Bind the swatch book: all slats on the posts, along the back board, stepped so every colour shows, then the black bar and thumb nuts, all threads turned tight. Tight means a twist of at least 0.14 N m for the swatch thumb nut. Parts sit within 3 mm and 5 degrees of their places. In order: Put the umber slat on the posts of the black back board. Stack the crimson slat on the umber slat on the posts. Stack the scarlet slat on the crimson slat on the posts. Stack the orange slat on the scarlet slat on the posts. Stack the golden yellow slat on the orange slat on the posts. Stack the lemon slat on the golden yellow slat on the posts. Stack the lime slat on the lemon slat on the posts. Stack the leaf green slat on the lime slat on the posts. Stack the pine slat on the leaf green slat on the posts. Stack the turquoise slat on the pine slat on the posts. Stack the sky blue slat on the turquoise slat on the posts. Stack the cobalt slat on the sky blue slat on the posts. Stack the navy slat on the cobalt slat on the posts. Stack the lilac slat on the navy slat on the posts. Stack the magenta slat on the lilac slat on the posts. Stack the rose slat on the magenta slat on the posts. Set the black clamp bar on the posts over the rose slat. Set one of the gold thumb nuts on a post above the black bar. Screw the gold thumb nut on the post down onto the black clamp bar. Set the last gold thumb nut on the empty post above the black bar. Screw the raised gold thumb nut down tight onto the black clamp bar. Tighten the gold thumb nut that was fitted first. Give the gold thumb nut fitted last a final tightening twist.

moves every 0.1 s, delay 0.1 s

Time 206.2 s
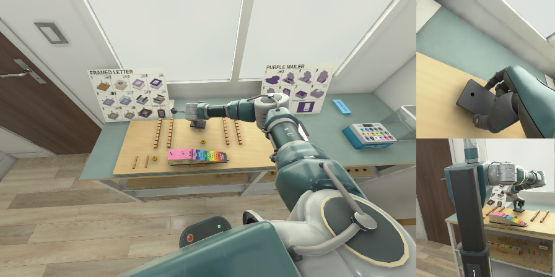C556 R484656387499600500518500598032t515515624i515580625m507544564r490541557l478541552e549575328 E482556

R494453476500497500500m500501499r500502499l500501499e514477503
R491461468500496500500
R489471461500495500500
R487484453500494500500
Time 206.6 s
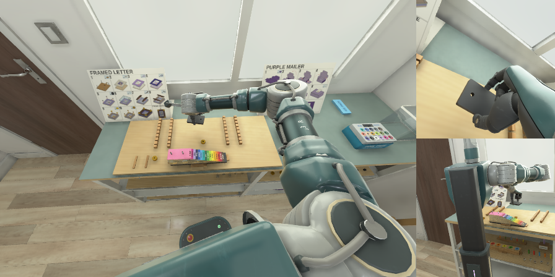C556 R481638377499600501514499599033t515515624i515580625m507545563r490543556l478542551e555566329 E482556

R486493447500494499500e500500500
R485499443499494499500e495502501
R484500443499493500500e491504501
R484501442499493500500e487507501
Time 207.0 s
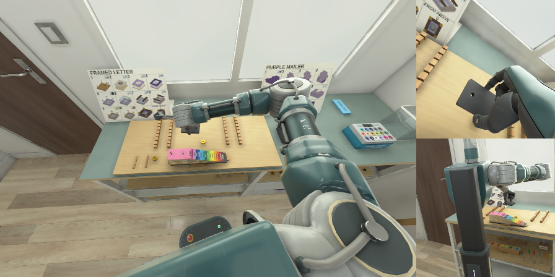C556 R476633356499600501505499600033t515515624i515580625m507545562r490543556l478542551e555565329 E482556

R485501445499494500500e483508501
R487503455500495500500e483508501
R490505467500496499500
R495504482
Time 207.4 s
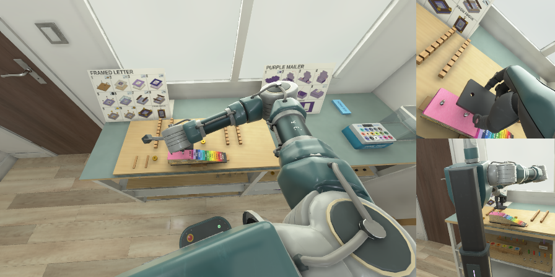C556 R470634334499600500496499600033t515515624i515580625m507545562r490543556l478542551e549569330 E482556

R498501494499499500500
hold
hold
R494500499
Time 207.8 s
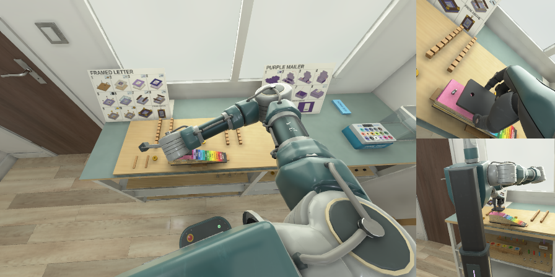C556 R469635329499600500494500600033t515515624i515580625m507545562r490543556l478542551e547570330 E482556

R488501498501500500500
R484503498
R483504498501500500500
R488505498
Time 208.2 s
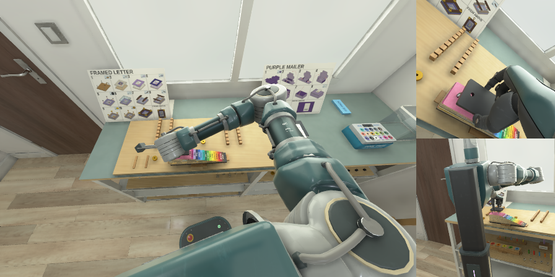C556 R465636329499600500494500600033t515515624i515580625m507545562r490543556l478542551e543571330 E482556

R495506498
R499509498
R500511499
R499512499
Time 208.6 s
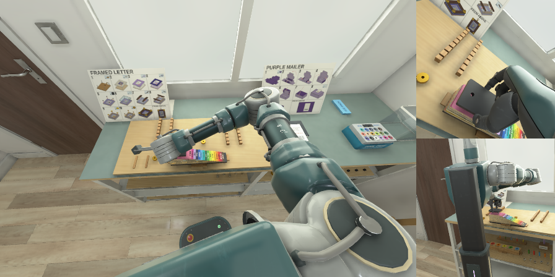C556 R462639329499600501494499600033t515515624i515580625m507545562r490543556l478542551e540574330 E482556

R499511499e499504499
R499508499e500501500
R500505499
hold
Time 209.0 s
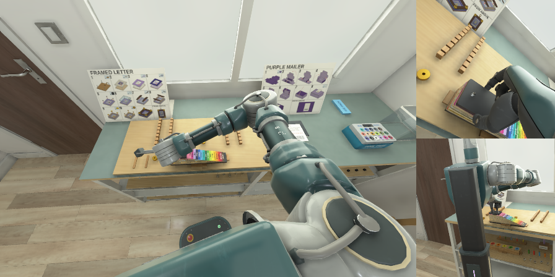C556 R462644329499600501494499600033t515515624i515580625m507545562r490543556l478542551e540575329 E482556

R500501499
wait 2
Rt501511499i501488499
Rt500504500i500496500
Rt500499500i500501500
Rt500499500i500501500
Rt500498500i500502500
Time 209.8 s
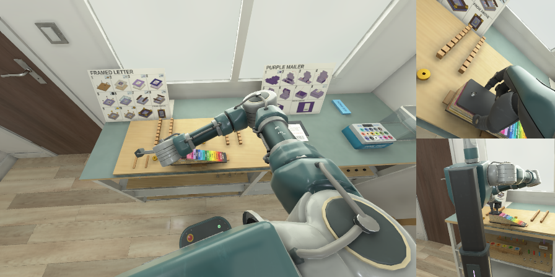C556 R462644329499600501494499600035t515513624i515582625m507545562r490543556l478542551e540576329 E482556

Rt500498500i500502500
Rt500494500i500505500m500499502r500499501l500499501
Rm500498506r500499502
Rm500498507r500498506l501498505
Rm500499507r500499504l501499503
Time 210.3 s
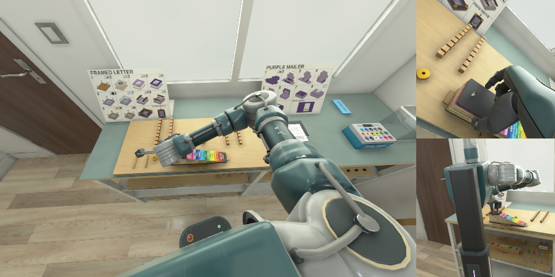C556 R462645329499600501494499600042t514508624i515587625m507544565r490542557l478541551e540576329 E482556

Rm500500505r500499507l501499505
Rm499501504r500499505l500499504
Rr500499503l500499504
Rr500500501
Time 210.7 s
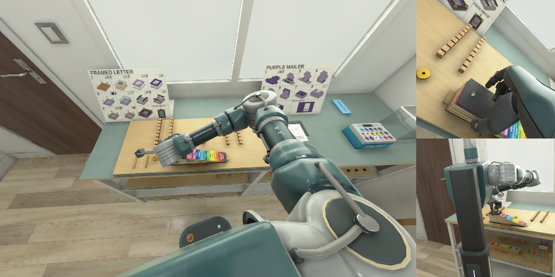C556 R462644329499600501494499600044t515506624i515587625m506543573r490540564l478539557e540576329 E482556

Rr500500501
R499499499
R499494499
R500488499
R500476499
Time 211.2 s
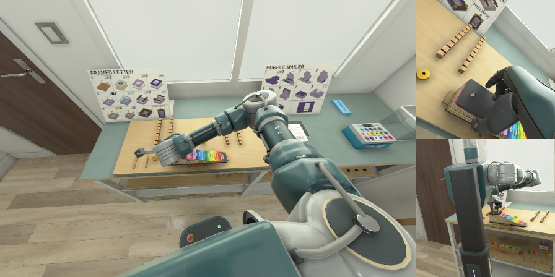C556 R462644329499600501494499600044t515506624i515587625m506544574r490540566l478539559e540575329 E482556

R503468501t500502500i500497500e507481505
R516474514t500508500i500492500e522481503
R532486529t500511500i500488500e542484499
R543494538499500500500t500511500i500489500e553486494
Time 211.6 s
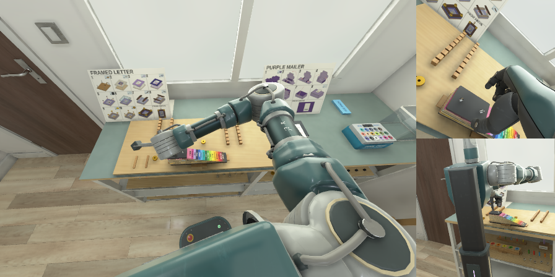C556 R465633332499600501494499600040t515509624i515584625m506544574r490540566l478539559e544569331 E482556

R545499540t500508500i500495500e552485491
R541504537t500502500i500497500
R535509532t500498500i500499500
R525521522500501500500t501502499i501493499r500500499l501500500
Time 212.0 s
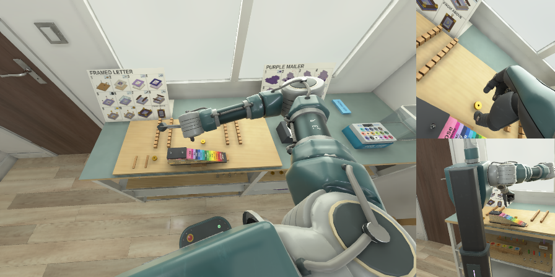C556 R482632349499600500494500600024t515520624i515575626m506544574r490540566l478539559e565563327 E482556

R515532513t500502500i500499500r499500500
R507539506t500505499i500496499r500500499e500515497
R503537503t500500501i499502500r500500501
R502529501t500499500
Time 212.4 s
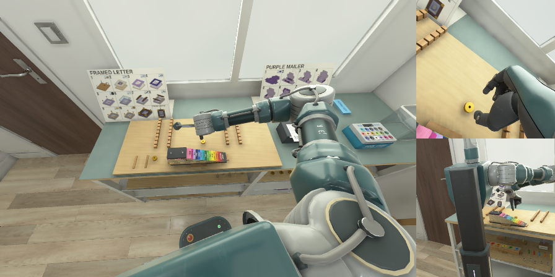C556 R490644356499600500494500600021t515521624i516571625m506544574r490540566l479539559e570568324 E482556

R502518500
R500508499
hold
hold
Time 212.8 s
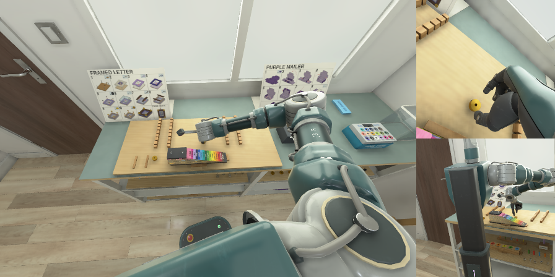C556 R491653357499600500494500600023t515521624i515573625m506544574r490540566l479539559e569572323 E482556

hold
R500503499
R500507499
R500511499
R500512499500499500500
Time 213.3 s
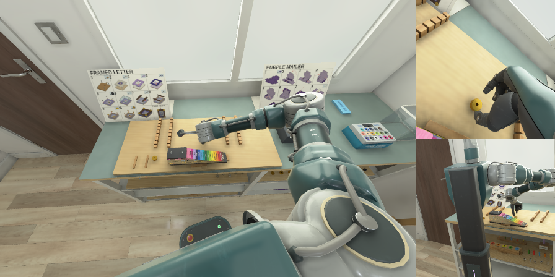C556 R491655357499600500494500600023t515520624i515573625m506544574r490540566l479539559e569573323 E482556

R500512499
R500510498
R500507499
R500505499e497500501
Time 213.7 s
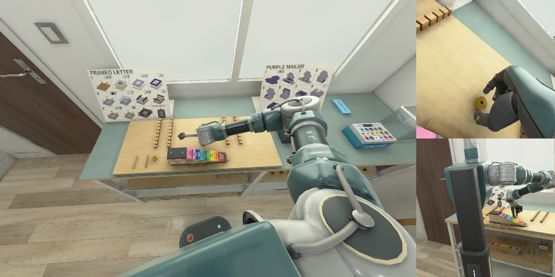C556 R492660357499600500494500600023t515520624i515573625m506544574r490540566l479539559e568576323 E482556

hold
R499500499
hold
Rt500505500i500495500
Rt500511500i500490500
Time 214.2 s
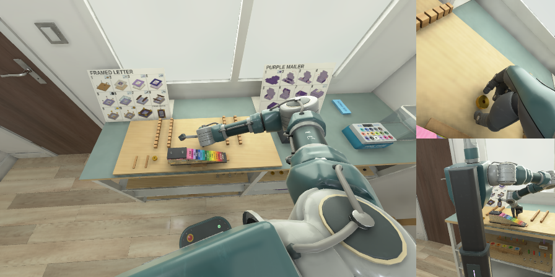C556 R492662357499600500494500600023t515520624i515573625m506544574r490540566l479539559e567576323 E482556

Rt500511500i500489500
Rt500501500i500498500
Rt501504498i501495498m500500499r500500498l500500499
Rt501509497i502490497m500500497r500500497l500500497
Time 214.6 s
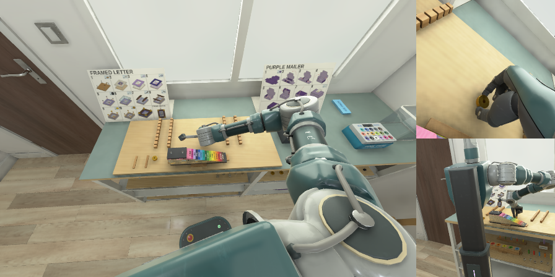C556 R492662357499600500494500600012t515528625i515566626m506544574r490540566l479539559e567576323 E482556

Rt501512497i501489497r500500497l501500497
Rm500500497r500500497l501501497
Rt501512497i501489497m500500497r500500497
Rm500500497r500500497l500500498
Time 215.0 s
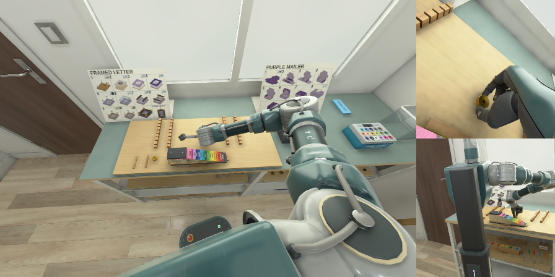C556 R492662357499600500494500600010t515529624i515564625m506544571r490540563l479539556e567576323 E482556

Rm500500497r500500497l500500498
hold
Rm500500497r500501497l500501498
R499496499
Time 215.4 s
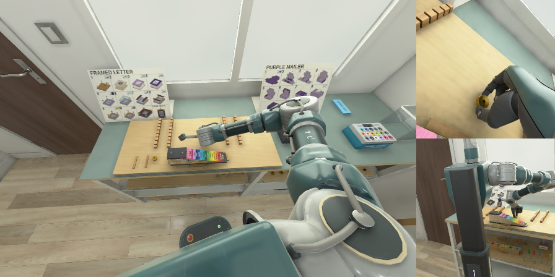C556 R492662357499600500494500600010t515529624i515564625m506544567r490540559l479540553e567576323 E482556

R499490499m500500497l500501498
R498478498r500501499
R497464495
R494454492e506479503
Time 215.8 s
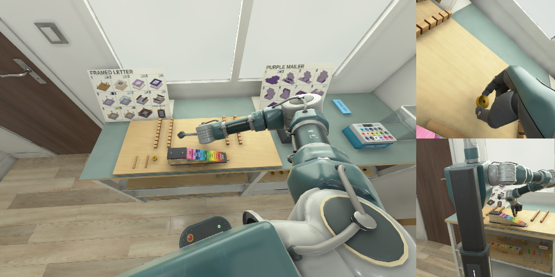C556 R491655356499600500494500600010t515529624i515564625m506544564r490541557l478541551e568574323 E482556

R491449489m500501499r499501499l500501500e502475505
R486453483
R480464475
R472478467
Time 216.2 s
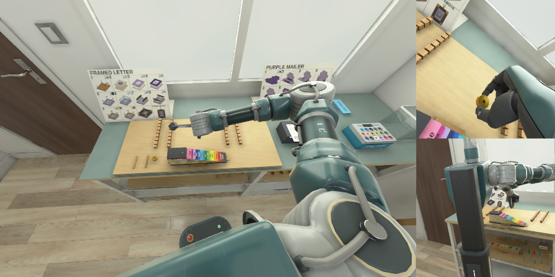C556 R487635351499600500494500600011t515529624i515564625m506545563r490542556l478542551e569565325 E482556

R465490461e463504511
R464499459e459508510
R469503464e462512506
R480504475e475509503
